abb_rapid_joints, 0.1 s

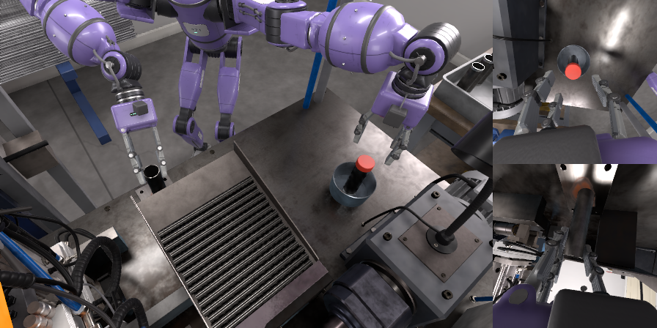R joints 150 54 -110 97 71 -36 -118, 768 69 156, 67 37 -64, -50 87 -2, 37. L joints 141 50 94 34 79 106 104, 639 583 222, 0 0 -100, -34 -94 0, 70. Torso joints 301. Camera 1138 335 775, -57 -6 -82, -15 99 3
T_ROB_R: MoveAbsJ [150.1,54.3,-110.4,96.6,70.6,-36.5,-117.8], vmax, fine, tool0;
T_ROB_R: g_MoveTo 36.6;
T_ROB_L: MoveAbsJ [140.6,50.0,94.1,33.9,79.1,106.4,104.3], vmax, fine, tool0;
T_ROB_L: g_MoveTo 70.5;
Set_torso [301.2];

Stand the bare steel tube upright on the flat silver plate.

T_ROB_R: MoveAbsJ [150.1,54.4,-110.4,96.6,70.6,-36.5,-117.8], vmax, fine, tool0;
T_ROB_R: g_MoveTo 64.8;
